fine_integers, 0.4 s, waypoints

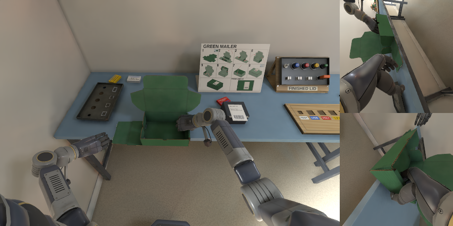R 593 -51 827, 47 -9 -88, -4 99 -12, 23, tips 15 27 124, 21 66 125, 4 65 125, -13 65 122, -27 67 109. L 466 373 846, 72 21 -67, -28 96 0, 59, tips 15 -10 124, 21 -83 126, 4 -83 126, -13 -84 122, -28 -86 109. Base. Camera 112 6 1503, 65 4 -76, 6 -100 0
59268,-5066,82710,-913,26487,-1529,2347,1503,2710,12393,2106,6646,12520,404,6467,12519,-1263,6531,12184,-2720,6716,10908,46635,37304,84604,-3234,22817,1419,5871,1531,-974,12398,2127,-8346,12565,421,-8344,12565,-1306,-8367,12199,-2799,-8591,10876,0,0,0

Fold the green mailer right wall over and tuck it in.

59270,-5570,82639,-644,25984,-606,1297,1510,3159,12397,2107,6004,12521,404,5801,12518,-1266,5593,12187,-2716,5899,10907,46589,37280,84633,-3233,22815,1420,5892,1535,-975,12398,2121,-8393,12558,419,-8361,12568,-1301,-8383,12151,-2790,-8597,10873,4,-1,2
